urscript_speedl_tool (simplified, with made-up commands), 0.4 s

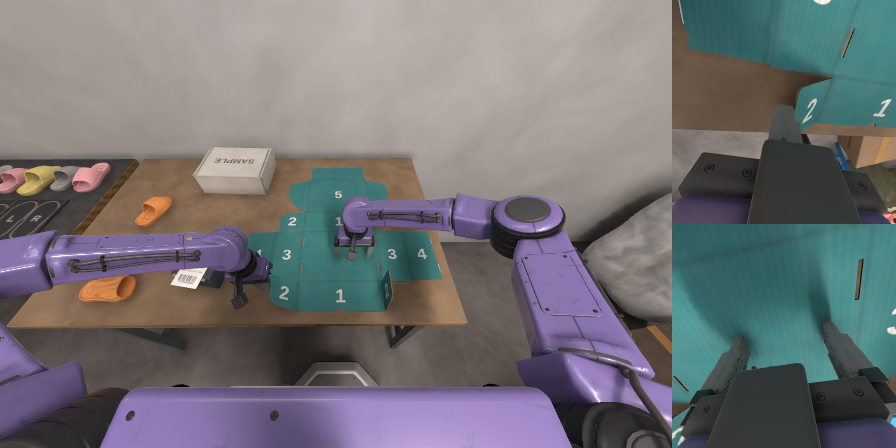R 58 658 383, 0 100 1, 100 0 1, 93. L -196 602 243, 16 99 0, 99 -16 0, 0. Base. Head 0 53. Camera 673, 0 79 61, 100 0 0

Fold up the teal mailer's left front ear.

right: speedl(in_tool([0.000, 0.000, 0.000, 0.00, 0.00, 0.00]), a=5)
right: rq_move(1)
left: speedl(in_tool([0.000, 0.153, 0.011, 0.04, 0.01, 0.00]), a=5)
left: rq_move(255)
set_base([0.000, 0.000, 0.000])
set_head([0.00, 0.00])
